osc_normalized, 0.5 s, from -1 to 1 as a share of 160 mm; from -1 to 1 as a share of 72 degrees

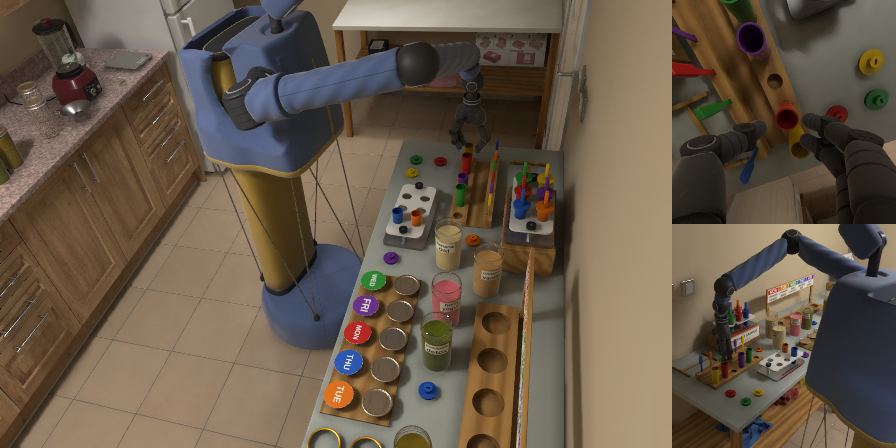R 618 280 144, 0 0 -100, -98 21 0, 44, tips 0 -34 176, 15 32 178, -15 33 178. Base. Camera 1187 -1380 1397, -44 59 -68, 86 50 -11

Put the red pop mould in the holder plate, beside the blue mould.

[-0.015, -0.005, -0.125, 0.000, 0.000, 0.000, 0.43, 0.000, 0.000, 0.000, 0.000, 0.000, 0.000, 0.000, 0.000, 0.000, 0.000, 0.000, 0.000]
